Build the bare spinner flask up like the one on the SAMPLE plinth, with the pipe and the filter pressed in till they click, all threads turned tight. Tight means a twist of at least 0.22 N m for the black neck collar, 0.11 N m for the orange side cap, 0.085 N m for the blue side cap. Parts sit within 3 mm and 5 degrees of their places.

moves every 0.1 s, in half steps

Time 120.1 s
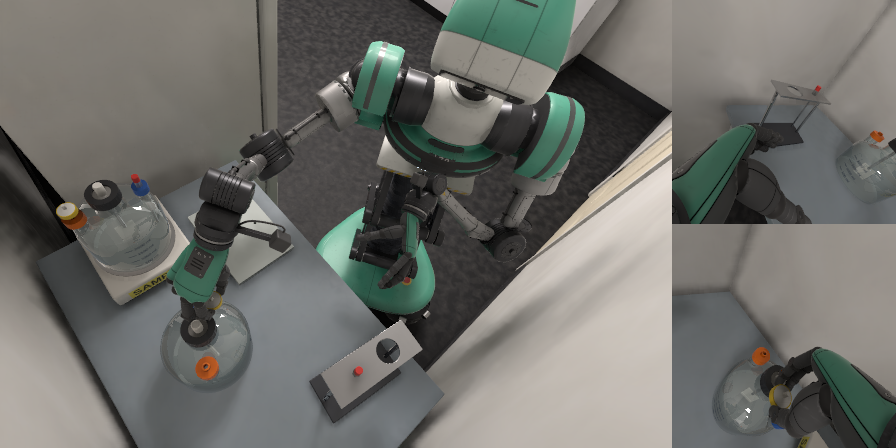C558 R465661306501600501452501412024t516526624i524565625m506566626r490542556l478542551e483664394 L545685344418548469460491591096t515512623i521394624m504394625r487393622l472396602e643709376

R496474377496512502500
R498492385498512501500
R502502424499508503500
hold
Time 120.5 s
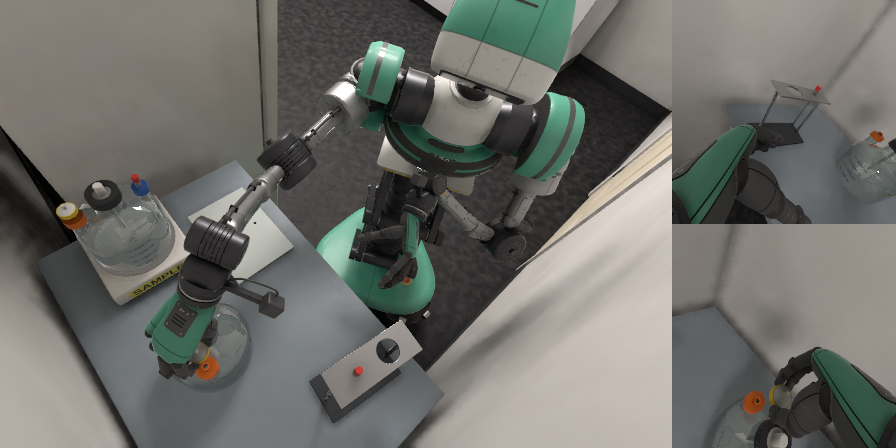C558 R464658285501600501445502417024t516526624i524565625m506566626r490542556l478542551e495648379 L545685343418548469460491591096t515512623i521394624m504394625r487393622l472396602e643709376

hold
Rt501527491i498487496m500485494r500501499
R502502499498500501500t501524492i498489496m500486494
Rm500486495
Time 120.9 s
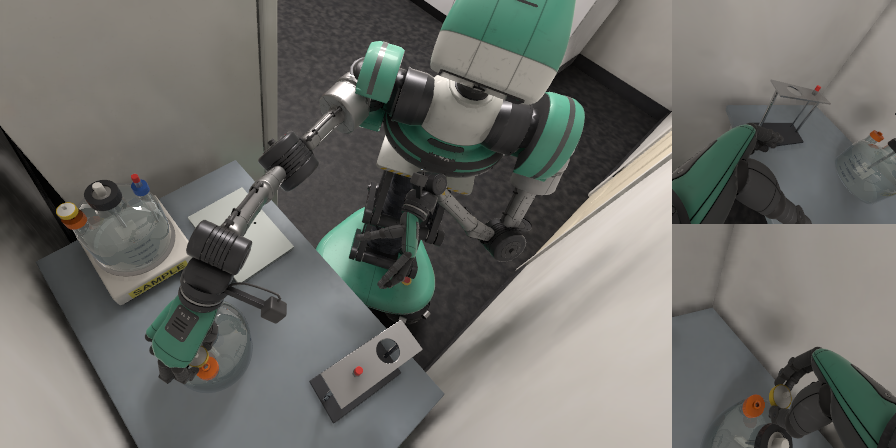C558 R464658285500600500445500417025t515526624i524565625m507566626r490543556l478542551e495648379 L545685344418548469460491591096t515512623i521394624m504394625r487393622l472396602e643709376

R504524498498500501500t501525492
R504566498497500504500
R504584498497500506500t502527491i498488496m499485494
R504562498t502525492i498489497m499486494
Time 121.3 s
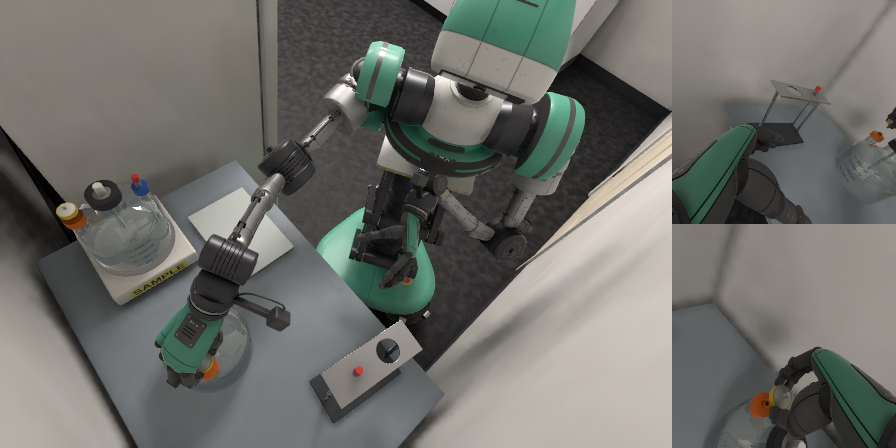C558 R465669284497600499444497417025t515526624i524565625m507567626r490543555l478542551e494657381 L545685344418548469460491591096t515512623i521394624m504394625r487393622l472396602e643709376

R502532499
R503520501
R501516502
Rt503528490i498487496m499484494
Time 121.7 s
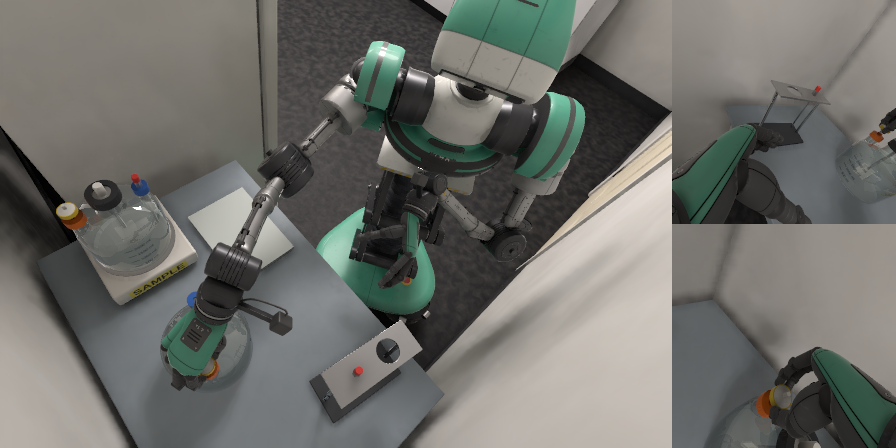C558 R465673284496600497444496417025t515526624i524565625m507567626r490543555l478542551e493660382 L545685344418548469460491591096t515512623i521394624m504394625r487393622l472396602e643709376

Rt503531488i497485495m499483493
Rt504534487i497484495m499481493
hold
R500508500
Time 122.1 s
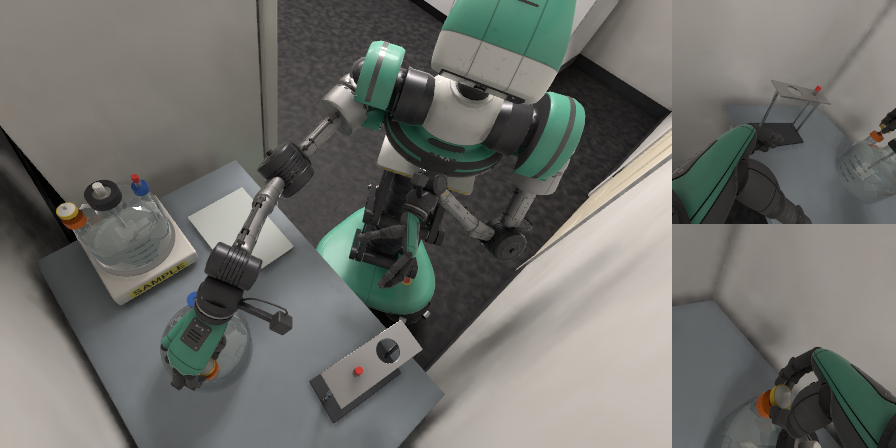C558 R465673284496600497444495417025t515526624i524565625m507567626r490543555l478542551e493660382 L545685344418548469460491591096t515512623i521394624m504394625r487393622l472396602e643709376

R500502500m499481492
R500498500
R499496503
R497496504
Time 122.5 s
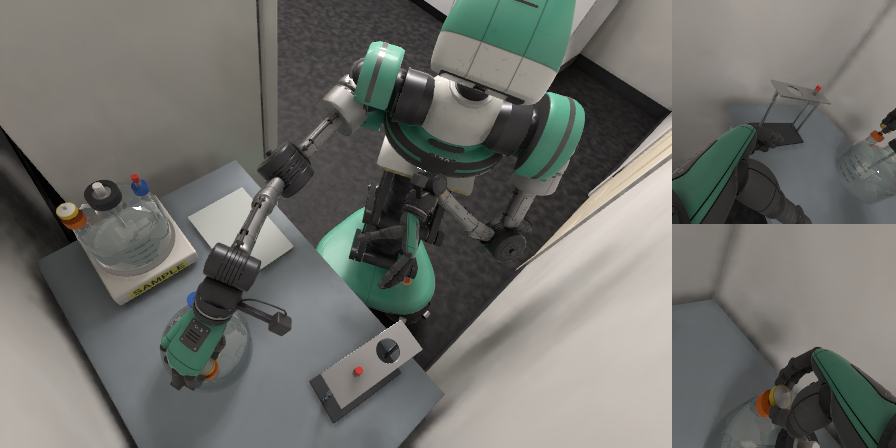C558 R465673284497600498444497417025t515526624i524565625m507566626r490543555l478542551e493659382 L545685344418548469460491591096t515512623i521394624m504394625r487393622l472396602e643709376

Rt503527491i498488496m499485494
Rt502525492i499489497m499486495
hold
hold
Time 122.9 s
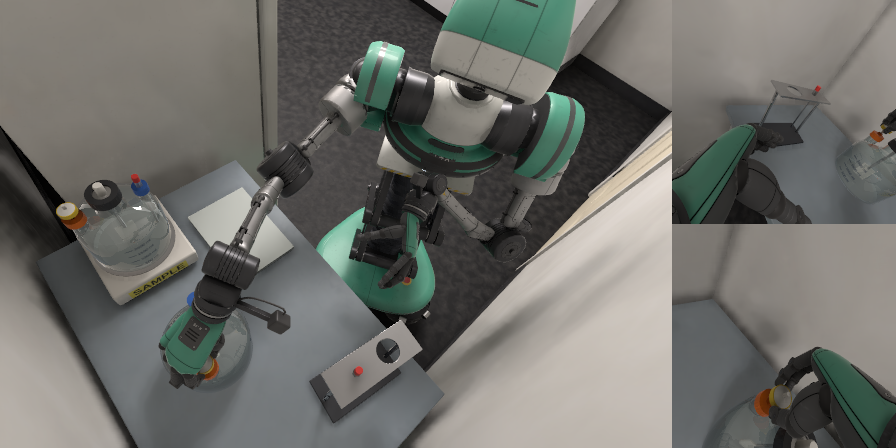C558 R464672285497600498444497417025t515526624i524565625m506567626r490543555l478542551e493659382 L545685344418548469460491591096t515512623i521394624m504394625r487393622l472396602e643709376

R500502500
R500508500
R500510500
R500510500
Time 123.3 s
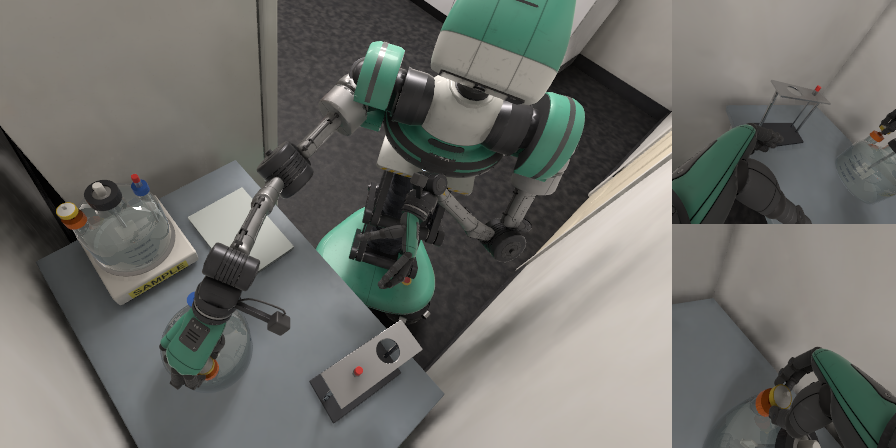C558 R464674285497600498444497417025t515526624i524565625m506567626r490543555l478542551e493660382 L545685344418548469460491591096t515512623i521394624m504394625r487393622l472396602e643709376

hold
hold
hold
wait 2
R498508501
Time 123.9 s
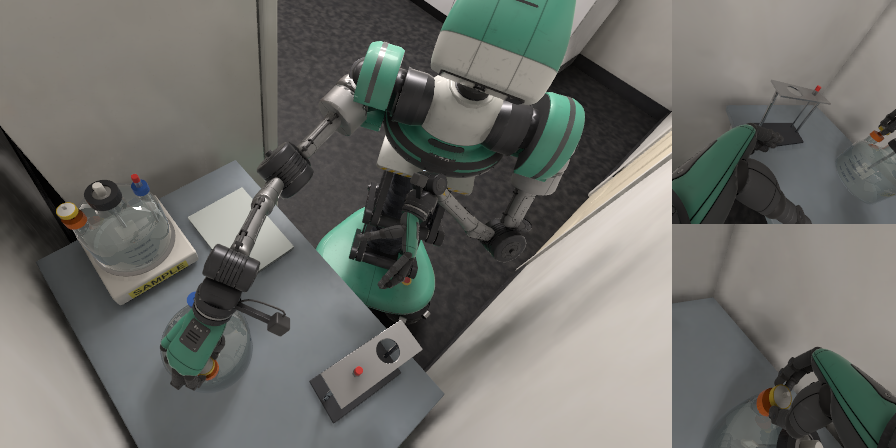C558 R464674285497600498444497417025t515526624i524565625m506567626r490543555l478542551e493660383 L545685344418548469460491591096t515512623i521394624m504394625r487393622l472396602e643709376

R496516502
R495524503
R495532503t503528490i497487495m500484493
R492538502t503531489i497485495m500482493
